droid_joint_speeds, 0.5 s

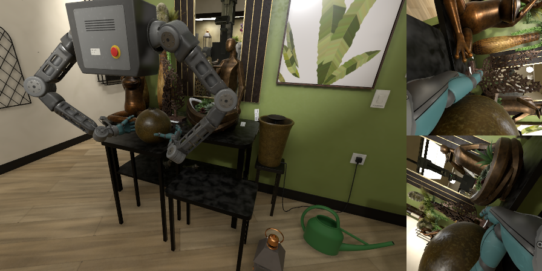R joints 18 45 -118 91 68 87 55, 167 -98 791, 26 94 22, 96 -26 1, 96, tips 15 -36 106, 21 130 107, 3 131 108, -13 131 104. L joints -36 39 -51 101 -134 -56 -102, 182 92 806, 53 -80 29, -83 -41 38, 18, tips 65 -90 85, 31 -124 115, 6 -124 124, -19 -120 117. Torso joints 377. Base. Camera -712 -669 1168, 87 33 -37, 37 -93 2

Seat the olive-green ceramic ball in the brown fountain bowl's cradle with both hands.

[-0.04, -0.12, 0.04, -0.06, 0.03, -0.04, -0.05, 0.00, 0.000, 0.000, 0.000, 0.000, 0.000, 0.000, 0.000, 0.000, 0.000, 0.000, 0.000, 0.000, 0.12, -0.23, -0.07, -0.22, -0.05, 0.02, -0.02, 0.73, 0.012, 0.010, 0.004, 0.002, -0.009, -0.008, 0.000, -0.020, -0.008, -0.002, -0.014, -0.007, 0.000, 0.000, 0.000, 0.000]
